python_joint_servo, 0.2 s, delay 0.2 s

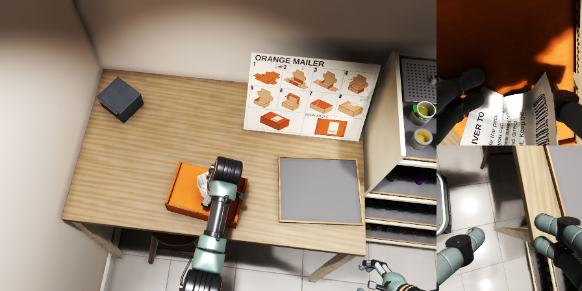R joints -1 10 136 35 -112 21, 404 -166 210, 27 39 -88, 96 -4 28, 44, tips 0 -31 146, 12 30 146, -12 30 147. L joints 33 2 72 -10 -103 -24, 585 299 100, 1 19 -98, -94 34 6, 49, tips 0 36 146, 12 -30 146, -12 -30 146. Torso joints 786. Base. Camera 167 178 1398, 41 10 -91, 23 -97 0
right.servo_j([-0.020, 0.170, 2.373, 0.612, -1.949, 0.361])
right.gripper.move(0.044)
right.move_thumb(0.000, -0.031, 0.146)
right.move_index(0.012, 0.030, 0.146)
right.move_middle(-0.012, 0.030, 0.147)
left.servo_j([0.568, 0.037, 1.255, -0.168, -1.804, -0.415])
left.gripper.move(0.049)
left.move_thumb(0.000, 0.036, 0.146)
left.move_index(0.012, -0.030, 0.146)
left.move_middle(-0.012, -0.030, 0.146)
torso.move(0.786)
base.move(0.000, 0.000, 0.000)

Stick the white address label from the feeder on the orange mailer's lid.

right.move_index(0.012, 0.031, 0.146)
right.move_middle(-0.012, 0.029, 0.147)
left.servo_j([0.579, 0.037, 1.304, -0.173, -1.865, -0.431])
left.gripper.move(0.050)
left.move_thumb(0.000, 0.037, 0.146)
left.move_index(0.012, -0.028, 0.147)
left.move_middle(-0.012, -0.031, 0.145)
